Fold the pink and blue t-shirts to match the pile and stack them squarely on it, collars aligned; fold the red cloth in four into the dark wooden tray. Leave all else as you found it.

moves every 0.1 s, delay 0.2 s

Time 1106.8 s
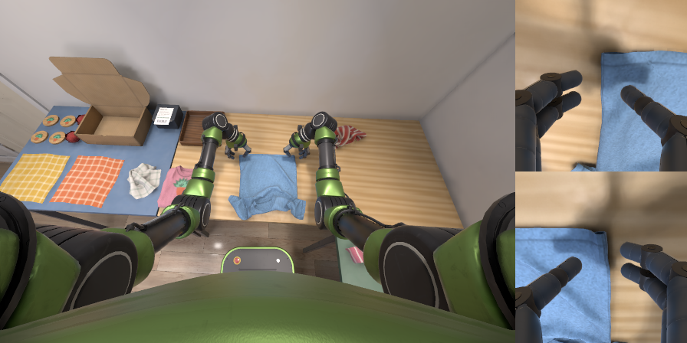C563 R544700374500600500600500500038t500472645i512527646m488527647e557645287 L476700373500600500600500500038t500528646i512473647m488473647e449645287 E500563

R501512496 L501513499
R501513496500500499500 L501514499
R501514496 L501514499
R500513497 L501513499501500499500
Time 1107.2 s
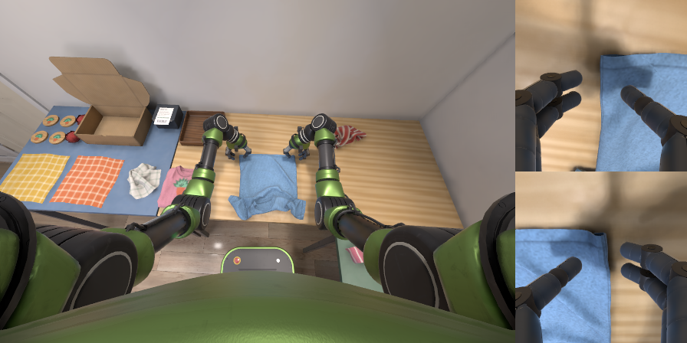C563 R544703373500600500600500500038t500472645i512527646m488527647e557645287 L476703373500600500600500500038t500528646i512473647m488473647e449645287 E500563

R500509497 L501509499
R500505498 L500505499
L500501499500500500500
hold
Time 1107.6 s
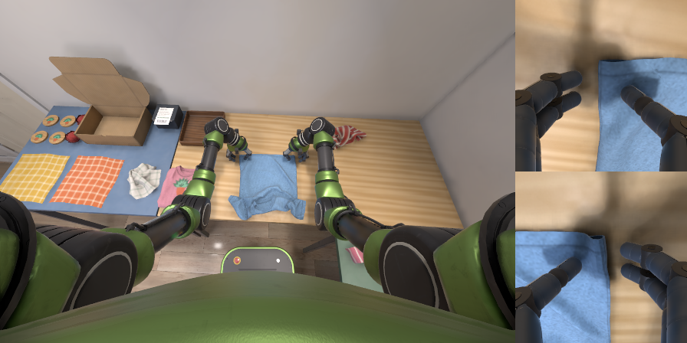C563 R544707373500600500600500500038t500472645i512527646m488527647e557645286 L476707373500600500600500500038t500528646i512473647m488473647e449645287 E500563

R500499499 L500499499
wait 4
L499499498
hold
hold
